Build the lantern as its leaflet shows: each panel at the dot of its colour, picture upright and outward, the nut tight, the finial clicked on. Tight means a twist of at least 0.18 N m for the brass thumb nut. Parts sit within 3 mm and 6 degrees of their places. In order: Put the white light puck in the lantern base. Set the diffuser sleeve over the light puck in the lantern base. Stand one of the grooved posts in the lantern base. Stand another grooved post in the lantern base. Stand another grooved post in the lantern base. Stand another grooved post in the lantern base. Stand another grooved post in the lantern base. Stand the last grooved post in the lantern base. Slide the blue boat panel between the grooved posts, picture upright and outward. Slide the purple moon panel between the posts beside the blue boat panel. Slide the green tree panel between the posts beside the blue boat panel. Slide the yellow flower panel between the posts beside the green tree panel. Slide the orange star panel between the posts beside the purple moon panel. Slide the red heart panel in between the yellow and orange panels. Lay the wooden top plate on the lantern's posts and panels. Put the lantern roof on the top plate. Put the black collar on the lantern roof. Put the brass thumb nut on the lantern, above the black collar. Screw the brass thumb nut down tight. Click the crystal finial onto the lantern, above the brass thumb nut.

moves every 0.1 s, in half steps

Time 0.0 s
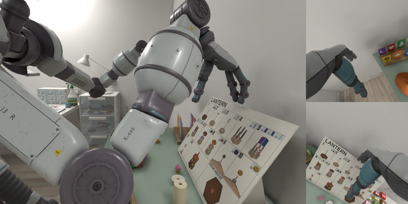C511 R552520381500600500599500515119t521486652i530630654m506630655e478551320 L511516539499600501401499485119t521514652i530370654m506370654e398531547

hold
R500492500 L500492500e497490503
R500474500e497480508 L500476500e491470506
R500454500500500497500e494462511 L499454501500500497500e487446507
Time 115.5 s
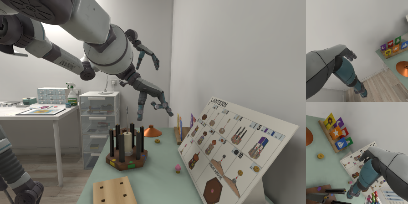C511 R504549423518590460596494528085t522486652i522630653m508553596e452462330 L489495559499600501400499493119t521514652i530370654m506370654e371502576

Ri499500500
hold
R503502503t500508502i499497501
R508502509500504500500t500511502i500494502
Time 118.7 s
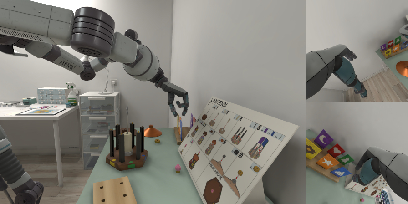C511 R536554456507592461599488488008t522538653i524579654m509554593e456474382 L489495558499600501400499493119t521514652i530370654m506370654e371502576

R518506519
R508512511501504499500
R506512506
R504512504
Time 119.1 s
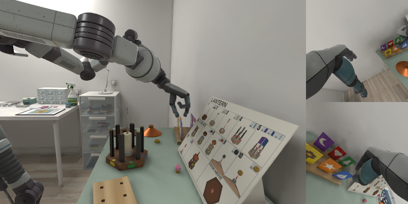C511 R539556459506592462598487484008t522538653i524579654m509554593e455476387 L489495558499600501400499493119t521514652i530370654m506370654e371502576

R504514501
R503514503
R503512503499502499500e496518507
Re497514506
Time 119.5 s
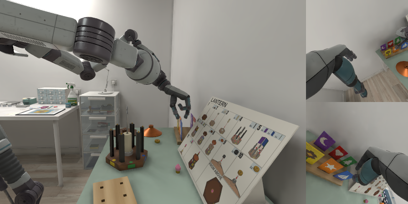C511 R539559460506592461598487484008t522538653i524579654m509554593e454479389 L489495558499600501400499493119t521514652i530370654m506370654e371502576

hold
hold
hold
hold
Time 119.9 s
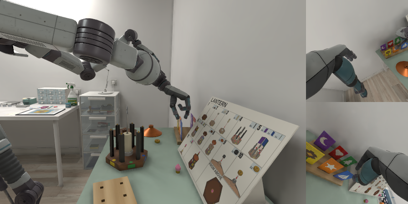C511 R539559460506592461598487484008t522538653i524579654m509554593e454479389 L489495558499600501400499493119t521514652i530370654m506370654e371502576

hold
R500498500
hold
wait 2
R500520500e494524500
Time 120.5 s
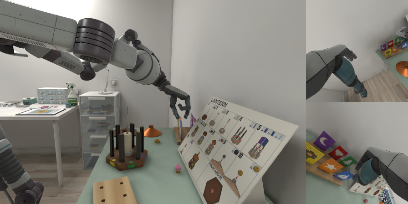C511 R539558460506592461598486484008t522538653i524579654m509554593e454479389 L489495558499600501400499493119t521514652i530370654m506370654e371502576

R500538500501498501500e487546501
R499548501e486556503
R503534500e487546504
R499526499e491532503
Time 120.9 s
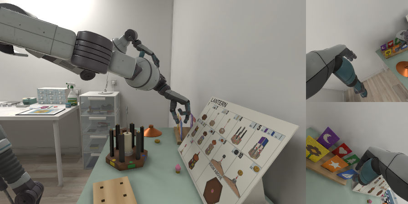C511 R539566460505592462598488484008t522538653i524579654m509554593e451489390 L489495558499600501400499493119t521514652i530370654m506370654e371502576

hold
R500498500
Rt500502500
Rt500506500i500497501
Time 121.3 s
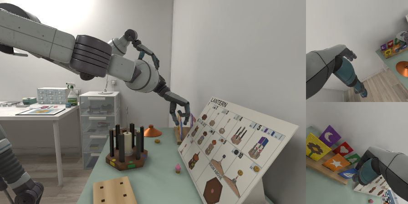C511 R539567460506592462598487485008t522538653i524579654m509554593e451490390 L489495558499600501400499493119t521514652i530370654m506370654e371502576

hold
Rt500505500i501495500
Rt500505500i501493500
Rt500505500i501494500
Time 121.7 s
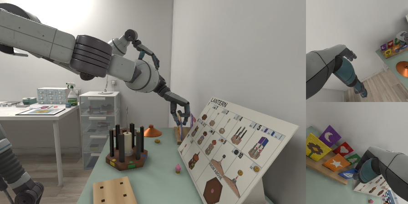C511 R539567460506592462598487485000t522544653i524574655m509554593e451490390 L489495558499600501400499493119t521514652i530370654m506370654e371502576

Rt499505500i500494500
Rt500505500i501494500
Rt500504498i501494498m500500499
Rt501509496i502490496m500500496
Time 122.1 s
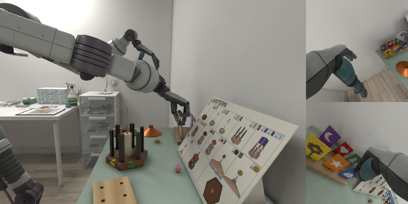C511 R539567460506592462598487485000t521549654i525568656m509555593e451490390 L489495558499600501400499493119t521514652i530370654m506370654e371502576

Rt502514494i502486494
Rm500500496
Rm500500496
R500496500m500500496
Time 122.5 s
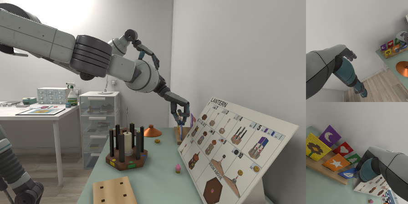C511 R539567460506592462598487485000t521550652i525567655m509555588e451490390 L489495558499600501400499493119t521514652i530370654m506370654e371502576

R496478496500496500500m500500496
R492458491500488500500
R486454486499476499500m500500496
R480464477499466499500
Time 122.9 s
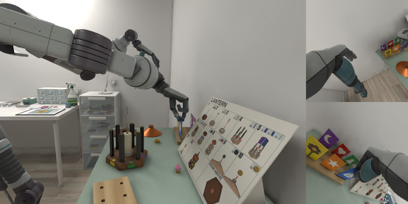C511 R538560459510592462599486494000t521550652i525567655m509555583e453487382 L489495559499600500400500493119t521514652i530370654m506370654e371502576

R476476473499462501500m500500496
R476478473499460501500e511476405
R476480476499460501500t502512496m500501498e506472410
R476482476499460501500e501474412
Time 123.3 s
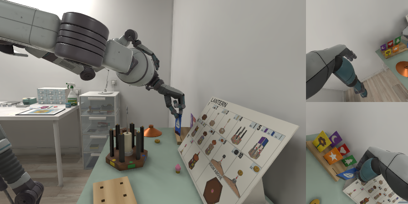C511 R533556453521591465597486522000t521550652i525567655m509555579e455482362 L489495558499600500400499493119t521514652i530370654m506370654e371502576

R475482474499460501500e497478414
R476480473500460500500e494478414
R476484473501460501500e491478416
R476482473500460503500
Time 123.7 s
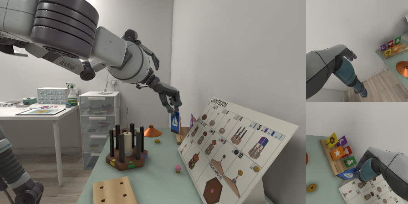C511 R528552449530591471588486546000t521550652i525567655m509556579e454478345 L489495559499600500400500493119t521514652i530370654m506370654e371502576

R478480472499460501500
R476482473500460500500
R476484473500460500500
R478484472500460500500e482466433
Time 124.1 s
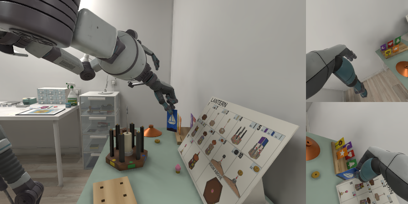C511 R523548444538591481569486571000t521550652i525567655m509556579e450473329 L489495559499600500400500493119t521514652i530370654m506370654e371502576

R478482472499460501500
R479482473499460501500
R479482473500460500500
R478484472501460501500
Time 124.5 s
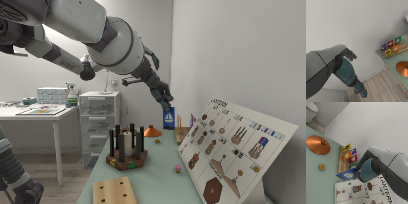C511 R518544439542590492545487588000t521550652i525567655m509556579e446465317 L489495559499600501400500493119t521514652i530370654m506370654e371502576

R478482472500458503500
R479484473499458501500e490414476
R482484476499462501500e493402490
R480486480500466503500e497388511
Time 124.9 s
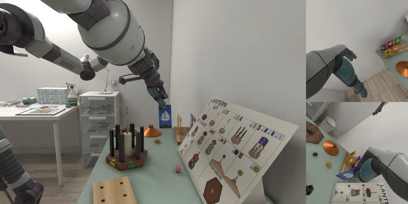C511 R513541434543590504518487597000t521550652i525567655m509556579e444450311 L489495558499600501400499493119t521514652i530370654m506370654e371502576

R485486481500470503500e498384524
R490490484499478501500e500406528
R494494486500484500500e497464506
R494490489500486500500e492520477
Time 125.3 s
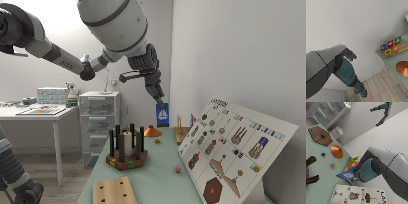C511 R511538431542590512501486599000t521550652i525567655m509556579e443433314 L489495559499600501400499493119t521514652i530370654m506370654e371502576

R492494489499486501500e488562456
R490492484499480501500e482586448
R486488477500470500500e476600442
R482482473501464499500e474594447
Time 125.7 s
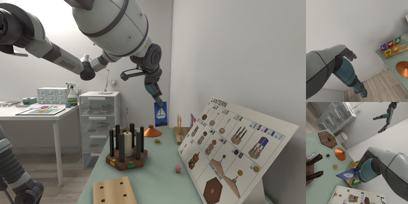C511 R508536429540590516489487599000t521550652i525567655m509556579e439449304 L489495558499600501400499493119t521514652i530370654m506370654e371502576

R480484472501460501500e476578462
R480480474500460500500
R480484474500460500500
R479490473500460500500
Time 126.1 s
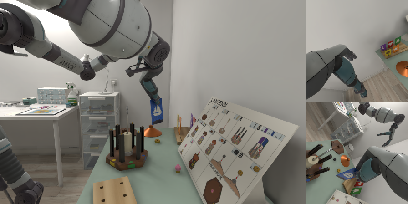C511 R503532423534590529459487590000t521550652i525567655m509556579e435461298 L489494558499600501400500493119t521514652i530370654m506370654e371502576

R480490472500460500500
R482490473500460500500e501512504
R480492474499460501500e506506509
R480492474499460501500e508504511
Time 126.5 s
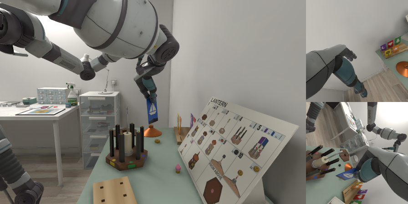C511 R498529418525589539434486574000t521550652i525567655m509556579e435465297 L489494558500600501400500493119t521514652i530370654m506370654e371502576

R479498473499460501500e510506513
R479496473497460500500e508502514
R479498473497460500500e511502517
R479500473497460500500e513500518
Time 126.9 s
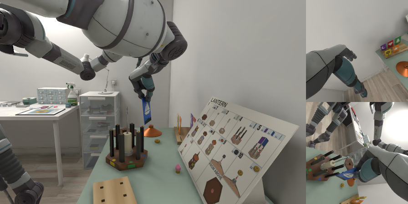C511 R493527412513588545416486552000t521550652i525567655m509556579e436466299 L489494559500600501400500493119t521514652i530370654m506370654e371502576

R479504473499460501500t503513496e513502518
R483508477499466501500e513500518
R489520483497476500500
R493524490497486500500
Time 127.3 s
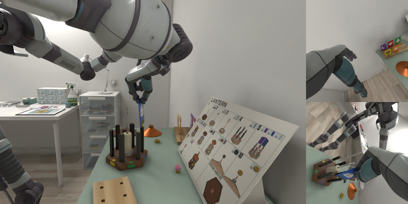C511 R489528408503588547406486532000t521550653i525567655m509556579e438467302 L489495559499600501400499493119t521514652i530370654m506370654e371502576

R497514497497494500500
R500504500
hold
hold
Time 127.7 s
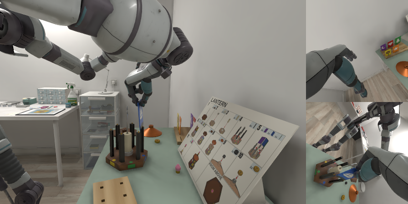C511 R488531407501588547405486528000t521550653i525567655m509556579e438468303 L489495558499600501400499493119t521514652i530370654m506370654e371502576

R503506500499502507500
R506512500500504511500
R506516500501504510500
R504514499
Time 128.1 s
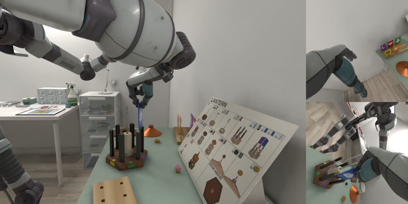C511 R488532407497588547406481530000t521550653i525567655m509556579e439470305 L489495559499600501400499493119t521514652i530370654m506370654e371502576

R499508496
R497504494
R497504494
R500508500
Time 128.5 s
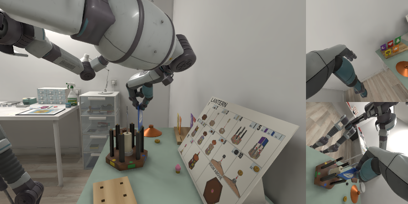C511 R488534406497588547407480530000t521550653i525567655m509556579e439471304 L489494558499600501400500493119t521514652i530370654m506370654e371502576

R503516511490500501500
R504518521483500503500
R504512518486500503500e517486528
hold
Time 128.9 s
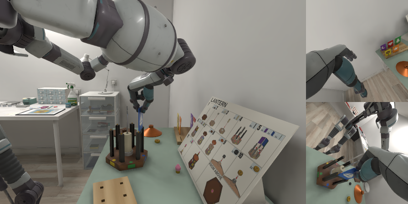C511 R489538409495592540407481532000t521550653i525567655m509556579e442470309 L489495559499600501400499493119t521514652i530370654m506370654e371502576

hold
hold
hold
hold
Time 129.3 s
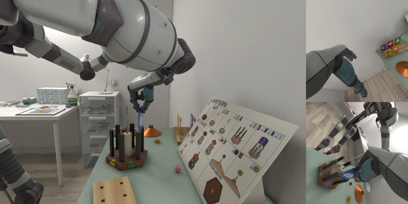C511 R489538408495592539407481532000t521550653i525567655m509556579e442469309 L489494558499600501400499493119t521514652i530370654m506370654e371502576

hold
R500500503
hold
hold
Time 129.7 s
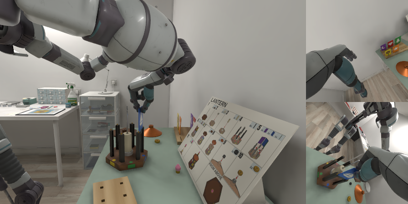C511 R489538409495592539407481532000t521550653i525567655m509556579e442469309 L489495559499600501400499493119t521514652i530370654m506370654e371502576

hold
R500526500
R500552500
R500572500e501532510
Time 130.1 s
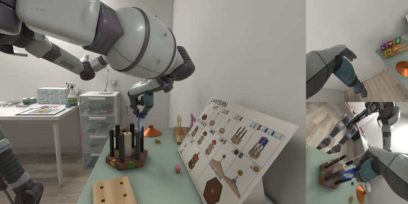C511 R489545409495592539407481532000t521550653i525567655m509556579e442473310 L489495559499600501400499493119t521514652i530370654m506370654e371502576

R503570500e503528511
R501568501e501530513
R500562500e500528511
R500548500
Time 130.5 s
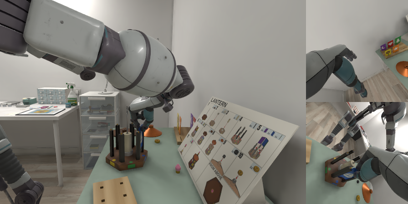C511 R489558409495592539407481532000t521550653i525567655m509556579e442479313 L489495558499600501400499493119t521514652i530370654m506370654e371502576

R500534500
R500516500
R499506499
hold
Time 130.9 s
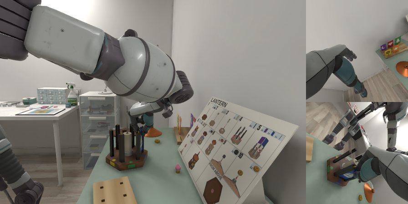C511 R489562409495592539407481532000t521550653i525567655m509556579e442481314 L489494558499600501400499493119t521514652i530370654m506370654e371502576

hold
Rt503509497i501490497
Rt501503499i500497499
Rt500499500i500500499
Ri500501500
Rt500499500
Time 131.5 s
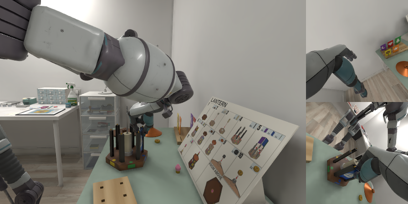C511 R489562409495592539407481532000t521548653i524569655m509556579e442481314 L489495558499600501400499493119t521514652i530370654m506370654e371502576

Ri500501500
Rt501497500i500502500
Rt500493500i499506499m500499503
Ri499506500m500500505
Rt500496500i499504500m500499510
